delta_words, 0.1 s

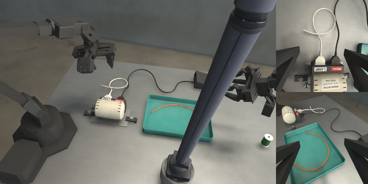R 300 469 586, -73 49 48, 55 1 84, 66. L -118 498 716, 24 93 27, 97 -20 -15, 66. Camera 1503, 2 65 76, 100 -3 0

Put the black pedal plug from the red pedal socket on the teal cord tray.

R right 0 tipaway 0 L right 36 down 36 near 29 tipnear 9 cw 3 tipleft 8
